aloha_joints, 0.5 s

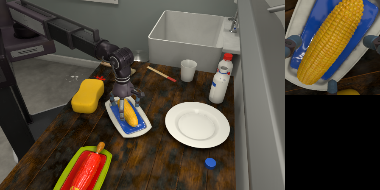R joints 69 140 136 0 -90 113, 303 -670 57, 0 0 -100, -100 4 0, 101, tips 0 -59 147, 51 29 146, -51 29 147. Torso joints 624. Camera 11 -1362 741, 37 68 -63, 88 -48 1
[1.209, 0.140, 0.136, 0.000, -1.567, 1.977, 0.71, 0.000, -0.059, 0.147, 0.051, 0.029, 0.146, -0.051, 0.029, 0.147, 0.624]

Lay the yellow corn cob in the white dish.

[1.209, 0.140, 0.136, 0.001, -1.567, 1.977, 0.71, 0.000, -0.059, 0.146, 0.051, 0.030, 0.147, -0.051, 0.029, 0.147, 0.682]
